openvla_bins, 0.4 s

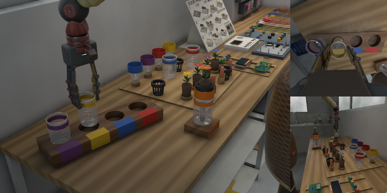R -185 3 985, 3 88 47, 79 -31 53, 56. Base. Camera 614, -3 -88 -47

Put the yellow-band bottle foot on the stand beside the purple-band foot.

127 132 129 128 128 128 104 128 128 128
